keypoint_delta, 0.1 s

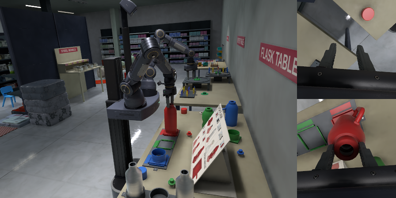R 123 461 1295, 0 100 0, 56 0 83, 48. L 361 384 1755, 0 100 0, -96 0 -29, 41. Base. Camera 690, -2 30 95, 100 6 0

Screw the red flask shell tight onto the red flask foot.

R500505500506501507495500491 L500500500500500500500500500 B500500500
